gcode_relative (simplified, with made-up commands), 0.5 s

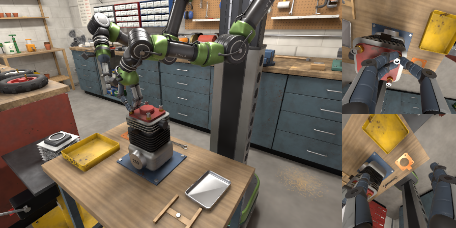R 535 -335 310, 0 0 -100, -59 -81 0, 126, tips 0 -75 146, 12 74 147, -12 74 147. L 587 -147 255, 4 1 -100, 14 -99 -1, 0, tips 0 9 144, 12 -9 145, -12 -8 145. Base. Camera 1027 395 549, -70 -56 -44, -61 79 -4

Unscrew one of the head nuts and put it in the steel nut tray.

T2 G91 G1 X1.4 Y1.3 Z0.5 A-0.7 B1.4 C24.2 S0.0
